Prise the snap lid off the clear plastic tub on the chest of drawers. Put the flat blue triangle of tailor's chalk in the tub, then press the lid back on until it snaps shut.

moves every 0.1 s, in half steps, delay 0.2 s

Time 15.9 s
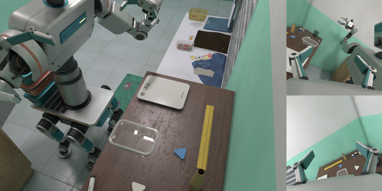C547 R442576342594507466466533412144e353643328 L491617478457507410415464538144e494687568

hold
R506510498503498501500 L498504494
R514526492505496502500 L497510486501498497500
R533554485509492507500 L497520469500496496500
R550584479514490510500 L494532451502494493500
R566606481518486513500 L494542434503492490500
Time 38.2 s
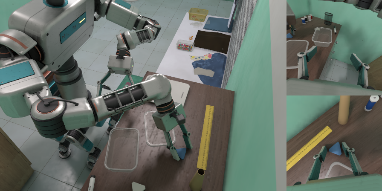C547 R535682350534585460424500435050e435622343 L469662398483544412402500519122e510662530

hold
R500502500500500500494
hold
hold
R500490500
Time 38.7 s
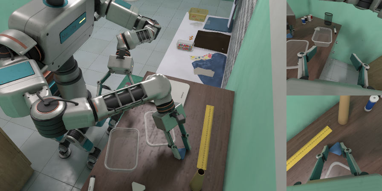C547 R535682350534585460424500435044e435622343 L469662398483544412402500519122e510662530

R494476500
R474458499500492500500
R448446498500486500500
R418446497500476500500
R394450497501468502500
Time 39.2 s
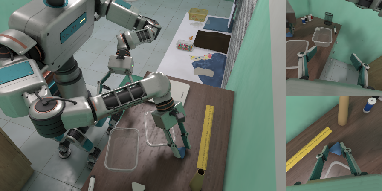C547 R532678350535585460425500434044e431619340 L469662398483544412402500519122e510662530

R379454497501464502500
R375454496501462502500
R373454497501462502500
R373460497501462502500
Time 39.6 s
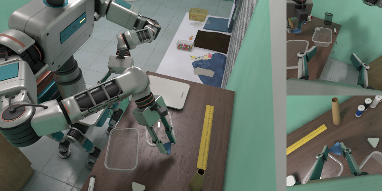C547 R515669350542584467439500421044e410616329 L469662398483544412402500519122e510662530

R373474499501462502500
R380492499501464502500
R401508499501470502500
R429516499501478502500
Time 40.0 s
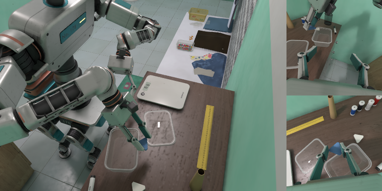C547 R496663349548584476455500410044e391617324 L469662398483544412402500519122e510662530

R460514500
hold
hold
hold
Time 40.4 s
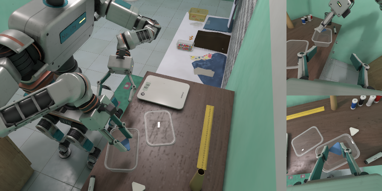C547 R482665349551585483469500405044e374620323 L469662398483544412402500519122e510662530

R499500498
hold
R499506498
R500518500
R500538500
R500560500
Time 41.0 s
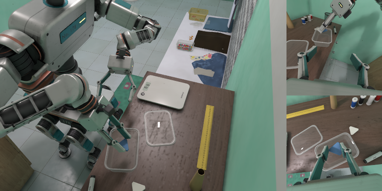C547 R481665349550585484469500405044e373621323 L469662398483544412402500519122e510662530

R499570498
R499568498
R500552500
R500536500
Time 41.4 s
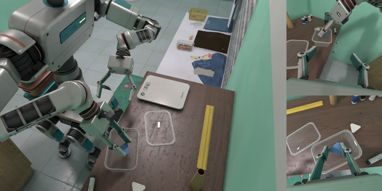C547 R481674349550585483469500405044e373623323 L469662398483544412402500519122e510662530

R500520500500500500510
R500510500500500500507
hold
hold
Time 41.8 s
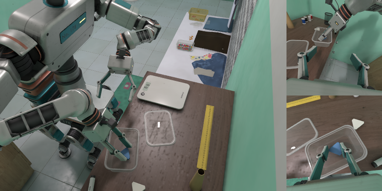C547 R481681349550585483469500405052e372625323 L469662398483544412402500519122e510662530

R500494500
R500482500
R500456500
R501428502e504474500
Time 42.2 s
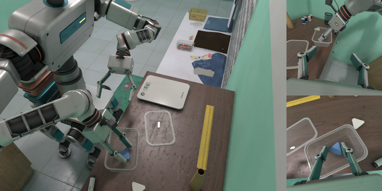C547 R481681349550585483469500405051e372625323 L469662398483544412402500519122e510662530

R508416505500506500500
R518426513501518502500
R528454524501528502500
R540478532501540502500
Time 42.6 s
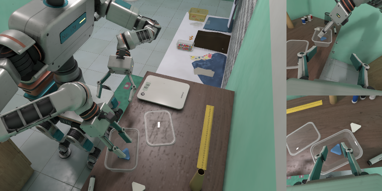C547 R482671349551585483468500405052e373622323 L469662398483544412402500519122e510662530

R547494538500546500521
R550498541500548500500
R550498541500550500540
R550498541502550499540
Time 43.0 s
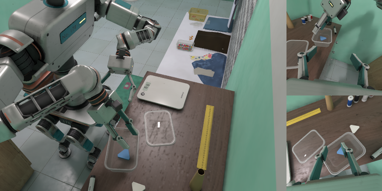C547 R487665354545585474450500413052e388617324 L469662398483544412402500519122e510662529

R549498544503550501540
R549500544501548502533
R549500544501548502500e611462561
R549500544500548500500e602456566
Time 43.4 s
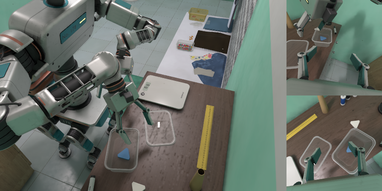C547 R497665362534586462424501435124e415611332 L469662398483544412402500519122e510662530

R548502542500548500500e596454573
R548506542500548500500e591460577
R550516541500548500500e587478578
R548532542502548499500
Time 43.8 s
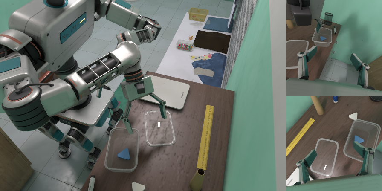C547 R505665369521586454409500459132e432604344 L469662398483544412402500519122e510662530

R542540538502542499500
R532540528502534499500e555512556
R522526519500522500500e535500540
R511512511
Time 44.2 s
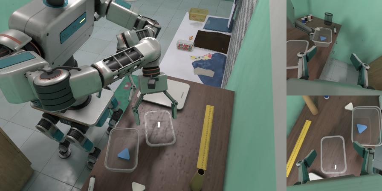C547 R512670375508587451401500483132e443604354 L469662398483544412402500519122e510662530

hold
hold
hold
hold
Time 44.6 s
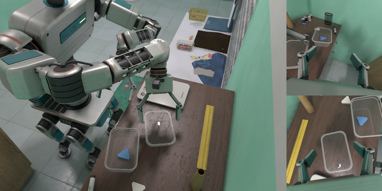C547 R515673378503587450400500493132e447604359 L469662398483544412402500519122e510662530

R500508500
R500520500
R500536500
R500546500
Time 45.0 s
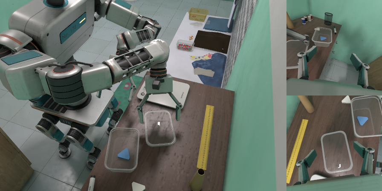C547 R515674378503587450400500493132e447605359 L469662398483544412402500519122e510662530

R500548500
R500540500
R500530500
R500518500
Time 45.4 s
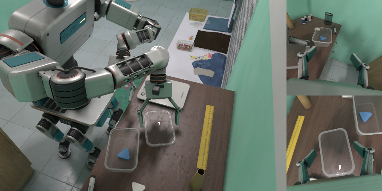C547 R515682378503587450400500493132e448610359 L469662398483544412402500519122e510662530

R500510500
hold
hold
R500500500500500500477
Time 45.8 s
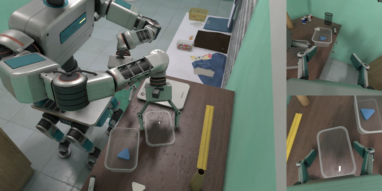C547 R515684378503587450400500493132e449611358 L469662398483544412402500519122e510662530

hold
hold
hold
hold
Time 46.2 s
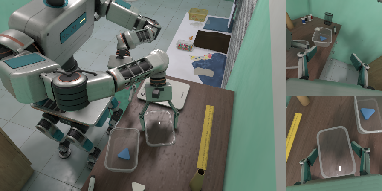C547 R515684378503587450400500493120e449612358 L469662398483544412402500519122e510662530

hold
R499488498
R499474496
R496444491
R492418484500502500500
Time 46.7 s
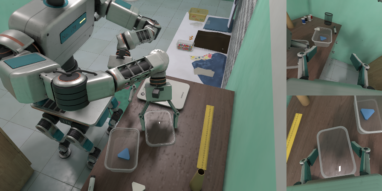C547 R515683377503587450400500493119e448610358 L469662398483544412402500519122e510662530

R487396473
R482392464500504500500
R475406450500504500500
R464428434501506502500
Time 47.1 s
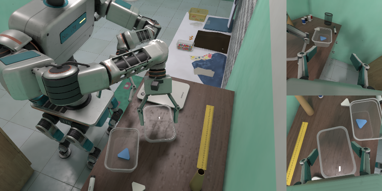C547 R514669374503587450400500493119e445604357 L469662398483544412402500519122e510662530

R451462420501508502500
R436488411501510502500
R419508417498510501500
R405518429498510501500
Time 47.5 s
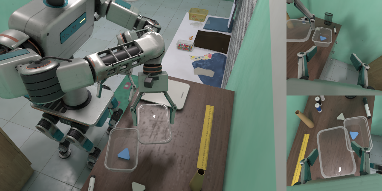C547 R506658361501587451400500498119e434595349 L469662398483544412402500519122e510662530

R395526444498510501500
R396530456501508502500
R412530471501508502500
R435524482
